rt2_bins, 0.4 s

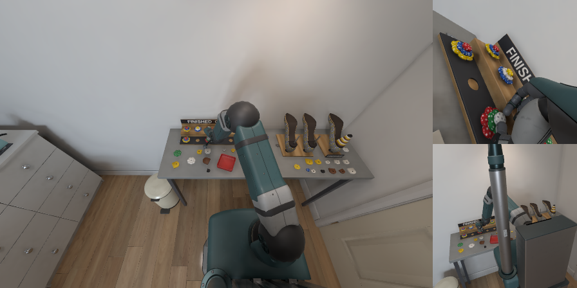R 662 231 32, 25 -3 -97, 85 48 20, 6, tips 18 31 107, 18 60 108, 7 44 68. Base. Camera 15 174 802, 61 1 -79, 1 -100 0

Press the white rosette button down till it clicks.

0 128 128 126 128 128 128 248 128 128 128 128 128 128 128 128 128 128 128 128
